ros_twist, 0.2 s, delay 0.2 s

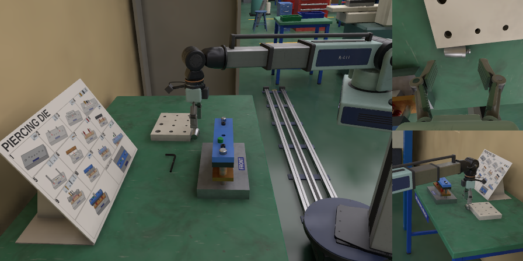R 615 440 67, 0 0 -100, 24 -97 0, 68. Base. Camera 175 1352 556, 39 -80 -46, -91 -42 -4

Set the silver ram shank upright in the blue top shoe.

twist: {linear: {x: -0.001, y: 0.001, z: -0.090}, angular: {x: 0.00, y: 0.00, z: 0.00}}
gripper: {position: 0.060}
cmd_vel: {linear: {x: 0.000, y: 0.000}, angular: {z: 0.00}}
